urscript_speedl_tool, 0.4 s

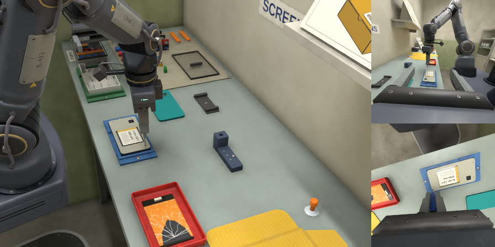R -92 558 781, 0 100 0, -20 0 98, 12. L -237 477 1053, 37 0 -93, -93 0 -37, 94. Base. Camera 640, 1 58 82, 100 -1 0

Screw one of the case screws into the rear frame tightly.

speedl(in_tool([0.000, -0.001, 0.007, 0.00, 0.00, 0.32]), a=5) # right
rq_move(255) # right
speedl(in_tool([0.000, 0.000, 0.000, 0.00, 0.00, 0.00]), a=5) # left
rq_move(38) # left
set_base([0.000, 0.000, 0.000])
